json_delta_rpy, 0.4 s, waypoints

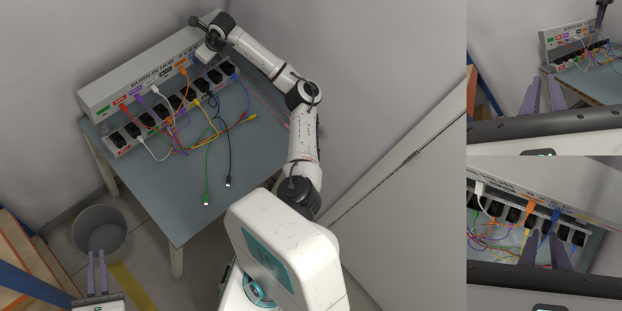R 454 -639 982, 19 -7 -98, -31 -95 1, 24. L 496 43 966, 51 -84 -17, -86 -51 -3, 16. Base. Camera 185 185 2254, 5 -40 -91, -93 -35 10

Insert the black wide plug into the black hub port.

{"right": {"position": {"x": -60.1, "y": 75.0, "z": 1.0}, "rotation": {"roll": 1.0, "pitch": 1.9, "yaw": 34.9}}, "left": {"position": {"x": -0.1, "y": 0.1, "z": 0.1}}, "base": {"forward": 0.2, "left": -0.1, "turn_left": 0.0}}
